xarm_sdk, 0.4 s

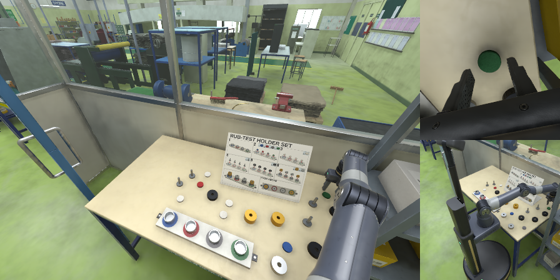R 711 -221 51, -1 1 -100, -1 -100 -1, 49. Base. Camera 23 185 753, 74 29 -61, 37 -93 0
arm.set_servo_cartesian([711.2, -221.3, 51.0, -179.7, 0.3, -0.5])
arm.set_gripper_position(375)
base.move(0.0, 0.0, 0.0)

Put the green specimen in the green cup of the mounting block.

arm.set_servo_cartesian([710.4, -220.6, 47.8, -179.7, 0.2, -0.5])
base.move(-0.1, 0.0, 0.0)
